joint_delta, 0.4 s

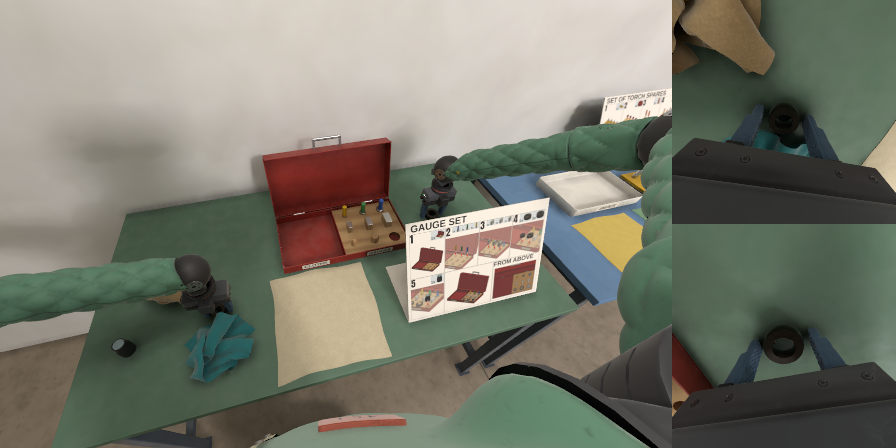R joints 85 58 -124 83 -89 51 -155, 758 -555 14, 0 -1 -100, 1 -100 1, 66. L joints 69 52 -110 118 58 -66 75, 557 224 15, 0 0 -100, 0 -100 0, 56. Torso joints 889. Base. Head -14 49. Camera 140 -21 794, 63 -16 -76, -25 -97 0

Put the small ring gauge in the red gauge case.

R499499501499502500499494 L500499500499501499500497 B500500500
